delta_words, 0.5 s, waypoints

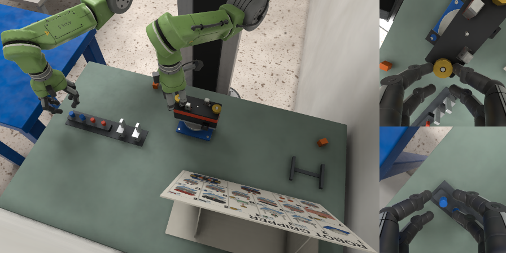R -415 724 485, 0 100 0, 88 0 47, 29, tips 19 -23 146, 18 22 146, -18 22 147, -18 -23 147. L -53 671 465, 0 100 1, 31 0 -95, 25, tips 18 20 147, 18 -21 147, -18 -18 147, -18 18 147. Base. Camera 1603, 0 88 48, 100 1 0

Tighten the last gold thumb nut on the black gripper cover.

R right 0 open 1t500500500i500500500m500500500r500500500 L right 4 away 17 cw 56 close 17t500484493i500523490m500521491r500479491 B500500500
